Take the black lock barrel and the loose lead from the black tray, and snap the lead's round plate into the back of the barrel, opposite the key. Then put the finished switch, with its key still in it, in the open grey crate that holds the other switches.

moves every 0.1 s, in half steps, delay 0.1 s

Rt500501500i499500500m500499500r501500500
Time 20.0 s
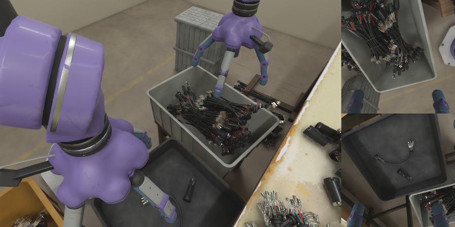C551 R475599281500600500542500591196t500390679i609500679m500609679r391500679 L545601375500600500458500409195t500610679i610500679m500390679r390500679

R503512502500514500500t500512500i488500500m500488500r512500500
R508530509499538502500
R512542514499552502500t500510499i489500499m500489499r511500499
R513544515499556502500t500506499i490500499m500490499r510500499
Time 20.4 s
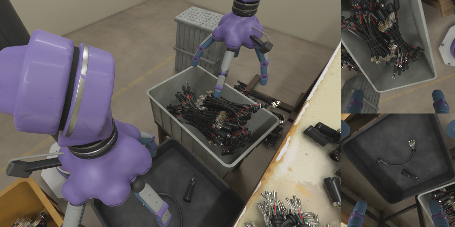C551 R476604283499600500562501578175t500403679i597500679m500597679r403500679 L545601375500600500458500409195t500610679i610500679m500390679r390500679

R514546518500556500500t500505500i489500500m500489500r511500500
R514544518498556499500t500506500i488500500m500488500r512500500
R514544521498556499500t500507500i487500500m500487500r513500500
R514544524500556497500t500508500i488500500m500488500r512500500
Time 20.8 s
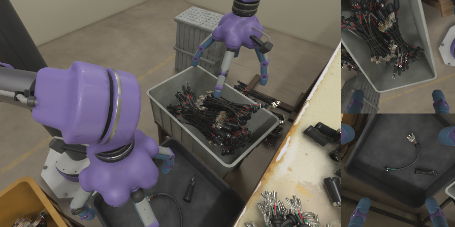C551 R479614287498600500589502545153t500410679i583500679m500583679r417500679 L545601375500600500458500409195t500610679i610500679m500390679r390500679

R514544524500556497500t500508500i488500500m500488500r512500500
R514542524500556497500t500509500i488500500m500488500r512500500
R515542527501556496500t500509500i488500500m500488500r512500500
R513542528502556497500t500510500i488500500m500488500r512500500
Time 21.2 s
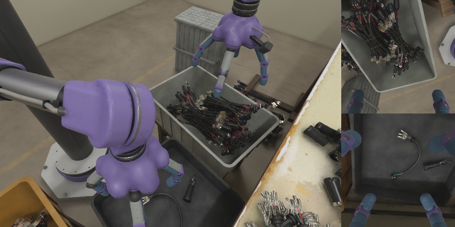C551 R483624293500600500600500504128t500421679i568500679m500568679r432500679 L545601375500600500458500409195t500610679i610500679m500390679r390500679

R513546528502556497500t500510500i488500500m500488500r512500500
R515550530501556496500t500512500i488500500m500488500r512500500
R512566527499548494500t500512500i488500500m500488500r512500500
R508586522497536495500t500512500i488500500m500488500r512500500
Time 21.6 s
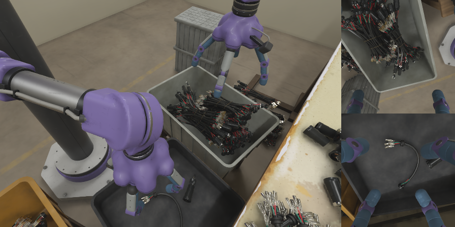C551 R486636299502600501594498465099t500436679i554500679m500554679r446500679 L545601375500600500458500409195t500610679i610500679m500390679r390500679

R505590514497522495500t500512500i488500500m500488500r512500500
R502576507497508495500t500512500i488500500m500488500r512500500
R499548502t500512500i488500500m500488500r512500500
Rt500512500i488500500m500488500r512500500
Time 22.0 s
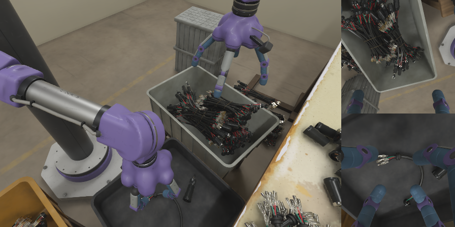C551 R486652301504600499589496455070t500451679i540500679m500540679r460500679 L545601375500600500458500409195t500610679i610500679m500390679r390500679

R498502499t500512500i488500500m500488500r512500500
R498500499498500499500t500512500i494500500m500494500r506500500
Rt500512500i495500500m500495500r505500500
Rt500503499i494500498m500494498r506500498
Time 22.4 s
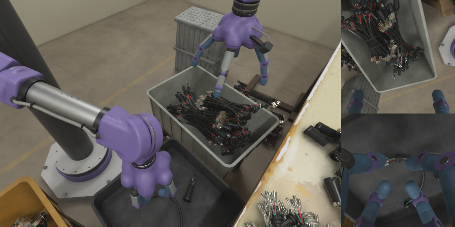C551 R486652301505600498589495455044t500466679i530500679m500530679r470500679 L545601375500600500458500409195t500610679i610500679m500390679r390500679

R501500498t500501500i498500500m500498500r502500500
Rt500505498i492500497m500492497r508500497
R501514498501500498500t500514495i484500492m500484492r516500492
R501538498504500498500t500504501i499500501m500499501r501500501
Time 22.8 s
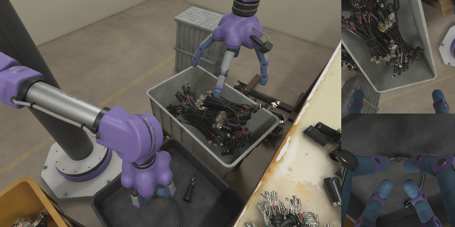C551 R486653301505600498589495456028t500473677i520500676m500520676r480500676 L545601375500600500458500409195t500610679i610500679m500390679r390500679

R501550498t500500502
R503546500504498498500t500498503
R502540501t500507497i490500495m500490495r510500495
R503534500t500502500i501500500m500501500r499500500
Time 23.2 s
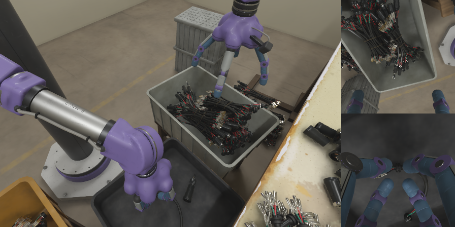C551 R487663301505600501590496456027t500476678i522500678m500522678r478500678 L545601375500600500458500409195t500610679i610500679m500390679r390500679

R503526500
R500520500t500497502
R498518503r492500504
Rr490502506
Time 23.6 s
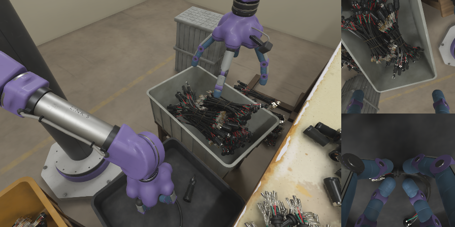C551 R488666300506600500590495456029t500476679i524500678m500524678r483498673 L545601375500600500458500409195t500610679i610500679m500390679r390500679

Rr487503507
R492514507r486504508
Rt500501500i499500500m500499500r485504508
R492510507t500505500i496500500m500496500r494503506
R492506507r495503505
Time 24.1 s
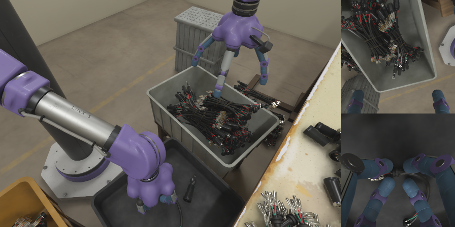C551 R488666300506600500590495456029t500476679i524500679m500524679r482498674 L545601375500600500458500409195t500610679i610500679m500390679r390500679

R493506505t500505500i495500500m500495500r497502504
R495508503t500505500i495500500m500495500r498501503
Rt500505500i495500500m500495500r498501503
Rt500501500i495500500m500495500r499501503
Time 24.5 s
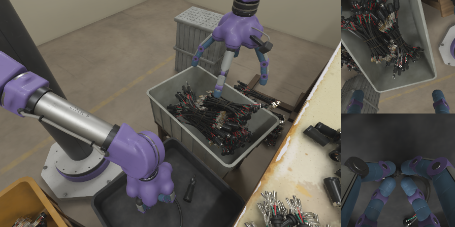C551 R487666300506600500590495456017t500482679i518500679m500518679r483499676 L545601375500600500458500409195t500610679i610500679m500390679r390500679

Rt500499499i495500500m500495500
Rt500499499i495500500m500495500r499501503
Ri497500500m500494500r500501503 Lt500499500i499500500m500501500r501500500
R501490506502498497500i500500499m500494499r495501502 L493508499496506502500t500488500i488500500m500512500r512500500
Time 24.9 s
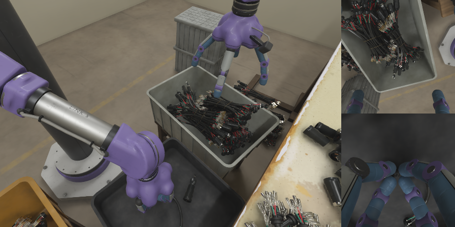C551 R488665300506600500590495456013t500481679i514500680m500513679r484499676 L545601375500600500458500409195t500610679i610500679m500390679r390500679

R506462505502494497500m500493499r495501502 L482520496489518507500i488500500m500512500r512500500
R510436500502490494500t500509495i485500491m501486491r510501494 L477524497485524509500t500490500i489500500m500511500r511500500
R507426498502484491500t500519489i470501481m501472480r527500484 L480518497485520506500t500494500i489500500m500511500r511500500
R497428498501478488500t500526482i460501469m501464467r538500472 L481516498486516505500t500495500i489500500m500511500r511500500
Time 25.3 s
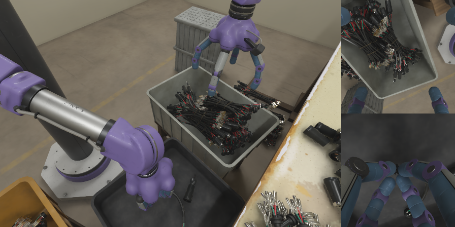C551 R489656300509600502592492461000t500486676i511498677m498506677r484499677 L541605374495600493447491416174t500597679i596500679m500404679r404500679

R497428498500474487500t500521485i463502471m502466471r534501475 L483516499488518506500t500495500i489500500m500511500r511500500
R495428491493458479500t500498504i498502502m501501503r499502504 L480516500485520506500t500493500i489500500m500511500r511500500
R492424481487440472500 L474518497483522505500t500492500i489500500m500511500r511500500
R488432473476430469500t500499503i497502501r501502503 L471516498481524505500t500492500i489500500m500511500r511500500
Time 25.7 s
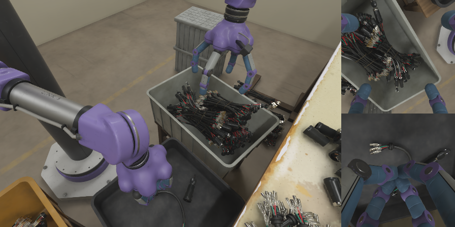C551 R489640299522598503597479487000t500487677i511499679m499507679r486498678 L536608374490598483436481425152t500589679i582500679m500418679r418500679

R494442465465424467500t500504501i494501499r506501500 L470516497478526506500t500492500i489500500m500511500r511500500
R498454460452426470500t500506500r507501499 L470516499476528504500t500491500i488500500m500512500r512500500
R500462452441430474500t500506499r509501498 L468514498478528503500t500491500i488500500m500512500r512500500
R505468448435434479500t500505497i490500495m501492496r509501496 L471512498476526501500t500491500i488500500m500512500r512500500
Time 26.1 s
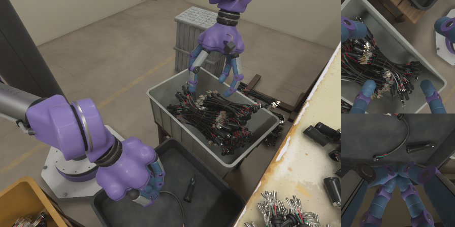C551 R488628291544590493581464547002t500489680i512500682m499510681r486499681 L529612373483594470423468444127t500578679i569500679m500431679r431500679

R509468446430438483500t500506497i489499494m501491495r510500495 L470508497474526500500t500491500i488500500m500512500r512500500
R511466447426442485500 L470506499474526500500t500489500i488500500m500512500r512500500
R511464450422446489500t500505497m500492495 L469504501474526500500t500488500i494500500m500506500r506500500
R511460453418450494500 L472502501474524497500t500488500i494500500m500506500r506500500
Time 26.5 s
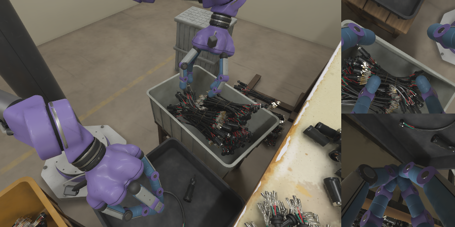C551 R491621278561575474545494589000t500490680i511500682m499509681r487499681 L522613372476587458414460467100t500565679i554500679m500446679r446500679

R513456457418452497500 L470502502472524496500t500487500
R511454463416456500500i491499494r508500495 L470498502472522496500t500496499i493500499m500507499r507500499
R512450469414458503500i491499495 L470496502472522496500t500488496i479500494m500521494r521500494
R514448478412462505500 L472494503472522493500t500494499i493500498m500507498r507500498
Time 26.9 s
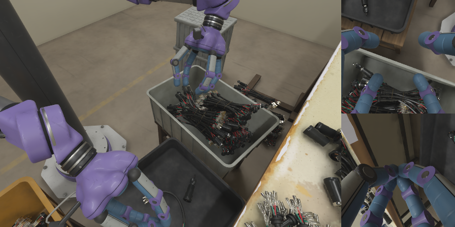C551 R494611269574553459513549586000t500490680i511500681m499509680r487499681 L516612371470579446409459491082t500553679i548500679m500452679r452500679

R514446486412464505500i491498495m499493495 L470492502471522492500t500487497i487500495m500513495r513500495
R514446495411466506500m499493496r508500496 L472488503471520492500t500503502i512500503m500488503r488500503
R513444503411468506500r508499496 L472488506471520492500
R513444513409470505500t500504497m500493496 L472486506471518492500
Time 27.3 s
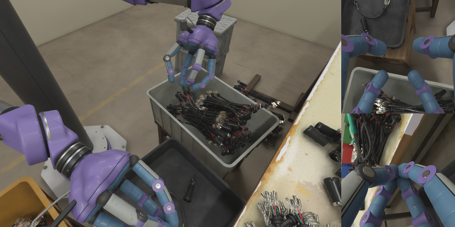C551 R498598266584527454491592538000t500490679i511500681m499509680r487499681 L509610372466568435407466514067t500546677i541500677m500459677r459500677

R511444521409472505500 L472484506470518489500
R509454527421476504500i492499495m500494496 L477486507473514492500
R507464531436480501500r507500496 L482486506478510493500
R505472529447484499500i492499496 L485488506482510494500
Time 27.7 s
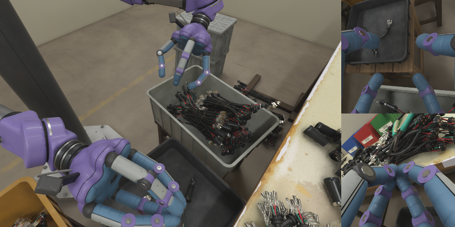C551 R501587271592504461485596475001t500489679i511500680m499509679r487498681 L504606373462557427407478531080t500550679i550500679m500450679r450500679

R503474528450484499500t500504498r507499496 L485488506482510494500
R504472544434480499500m501494497 L482486506479510491500
R502468562420476498500i492499496 L477480510473512489500
R497472579412474495500 L477476513470512487500
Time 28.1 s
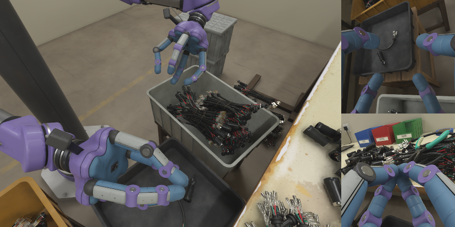C551 R502580281596489475492574434001t500489679i511500681m499509679r487498680 L500603374460548422409490540080t500550679i550500679m500450679r450500679

R492482588409472492500 L476474514468510485500
R483492596410472488500 L476472514468510485500
R477498601413470485500i493498496m500495497r506499496 L476472514468510485500
R468506605412468482500 L478470516468508485500
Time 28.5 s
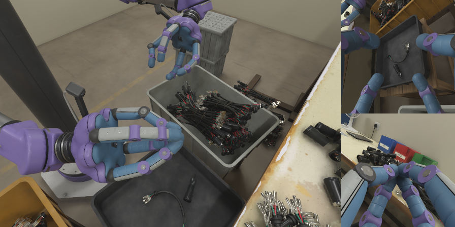C551 R499576301597476506510517402001t500489679i511500681m499509679r487498680 L495596377458534416413511547080t500550679i550500679m500450679r450500679

R462512607413468478500 L478470516467506484500
R450520606419468474500i493499496m500495497 L481468518467506484500
R444526601423466472500 L480468520467506484500
R437532596426466468500t500503498 L478466516468504482500
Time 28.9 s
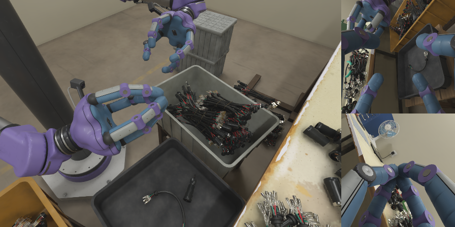C551 R489579325587476542528454416001t500489679i512500680m499509679r487498680 L490589380458518411418533546080t500550679i550500679m500450679r450500679

R431536591430464466500 L477466510470502484500
R425542583434464464500 L471468495470500487500
R421544575437464461500 L466472476474500487500
R418546568442462460500i494499496 L465482460483500492500
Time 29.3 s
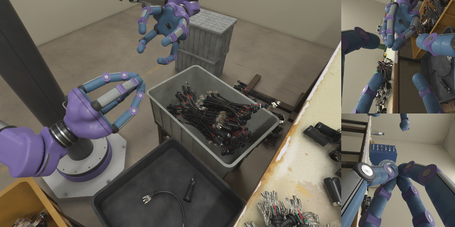C551 R473587345568485572525413458001t500488679i511500680m499509679r487498680 L484581380458504409423552537080t500550679i550500679m500450679r450500679

R419546558450462460500 L475492455
R430542544459468465500t500503498 L481500457
R445532531470474474500m500496497 L484498465
R469518517484484485500 L490498480
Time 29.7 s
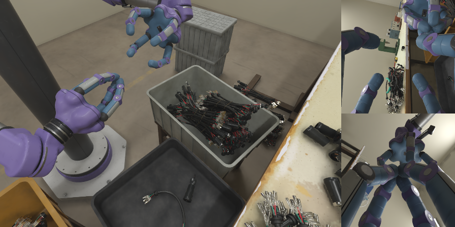C551 R456597357547498588504400495001t500488679i512499680m499509679r487498680 L479579371458500409425556535080t500550679i550500679m500450679r450500679

R491506505494492495500r506499497
Rt500500499i499500499m500501500r501499499
Rt500501499r503499499
R503502500500500503500t500494499i508500499m500509500r494499499
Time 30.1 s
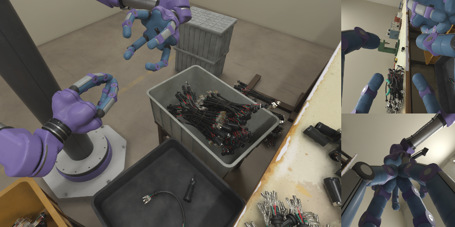C551 R453599359542500591500400500003t500488679i512500680m499510679r486498680 L478579370458500409424556535080t500550679i550500679m500450679r450500679

R514524498494500521500t500481500i520499499m500521500r482499499
R527550495488498541500t500478501i522500500m500523500r479499499
R533560490485498552500t500485501i516500501r484501501
R534562486482502555500m501508501r492501501
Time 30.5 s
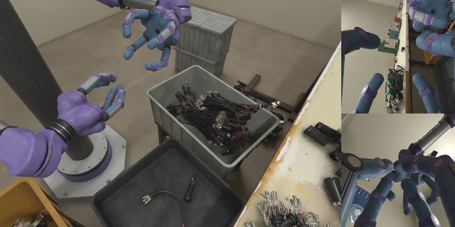C551 R457606358539513591520402506041t500468679i530499679m499529678r470497678 L478579370458500409424556535080t500550679i550500679m500450679r450500679

R532560482481506554500i501500500
R531556476479510552500t500501500m501500500r500501500
R529554469478514551500m500499500
R530550465476516550500i499500500r501501500
